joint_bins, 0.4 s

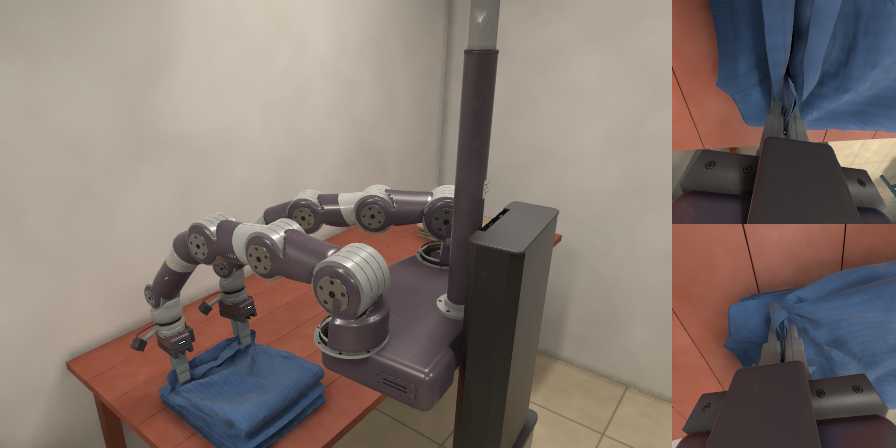R joints -22 90 -6 49 5 54 112, 533 21 879, -14 1 -99, -99 4 14, 9. L joints 2 83 0 56 -1 49 -103, 553 209 877, -14 1 -99, -97 21 14, 8. Torso joints 856. Base. Camera -370 817 1690, 55 -75 -38, -81 -59 -2

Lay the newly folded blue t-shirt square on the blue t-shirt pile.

128 141 126 113 126 130 129 13 128 140 126 115 128 128 129 11 128 128 128 128
